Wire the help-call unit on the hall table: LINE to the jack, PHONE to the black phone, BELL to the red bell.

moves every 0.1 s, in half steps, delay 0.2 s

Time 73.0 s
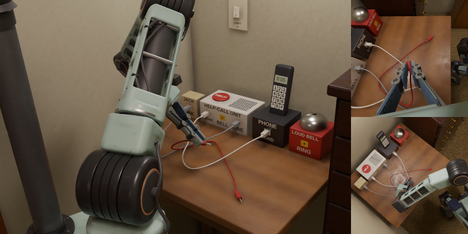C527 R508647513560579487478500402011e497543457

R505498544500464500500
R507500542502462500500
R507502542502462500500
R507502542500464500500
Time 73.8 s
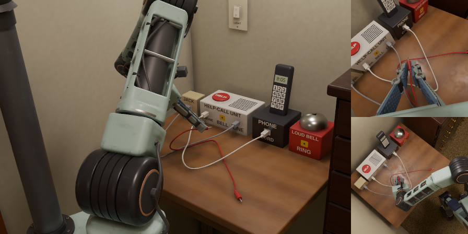C527 R511647530559579518529499404011e500541454

R511512544502464502500
R513516546502464502500
R517518548500462500500
R519524548500462500500
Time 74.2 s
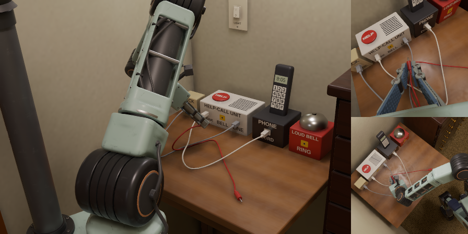C527 R514651541551579535557500418011e504541453

R523526545502466500500
R523528539502476500500
R521528532500486502500
R512516518500494500500
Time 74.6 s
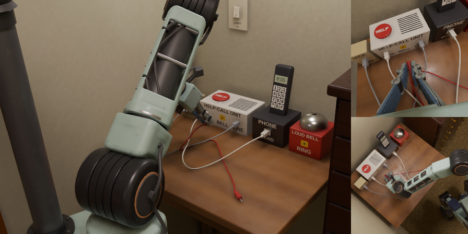C527 R518656551542579545573500432011e510546454

R504504506
hold
hold
R504500504
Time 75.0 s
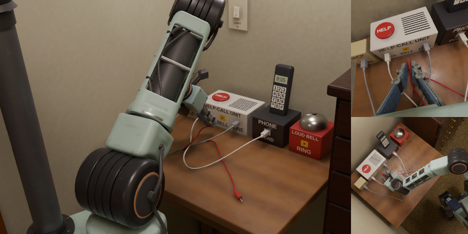C527 R519657552542579546574500433011e511548455

R508500508
R512502514500500502500
R514502516
R514502514
